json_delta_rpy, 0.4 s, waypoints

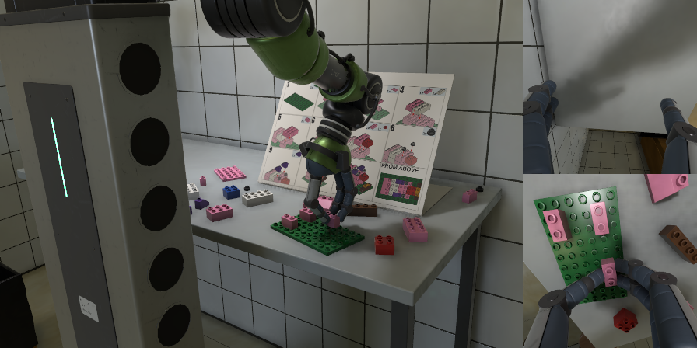R 230 -183 778, 5 0 -100, 95 -30 5, 9, tips 0 -13 144, 12 12 147, -12 14 146. L 443 593 942, 0 0 -100, -100 0 0, 126, tips 0 75 145, 12 -74 147, -12 -74 147. Base. Camera -496 -613 1138, 74 60 -31, 62 -78 -6

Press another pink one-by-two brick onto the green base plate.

{"right": {"position": {"x": -0.1, "y": 0.9, "z": -1.7}, "rotation": {"roll": 0.0, "pitch": -0.5, "yaw": 0.0}, "grip": 0.00, "thumb": {"thumb_x": 0.0, "thumb_y": 22.2, "thumb_z": -11.5}, "index": {"index_x": 0.0, "index_y": -19.7, "index_z": -8.8}, "middle": {"middle_x": 0.0, "middle_y": -17.9, "middle_z": -8.0}}, "left": {"position": {"x": -0.1, "y": 0.1, "z": -0.1}, "rotation": {"roll": 0.1, "pitch": 0.0, "yaw": 0.0}}}
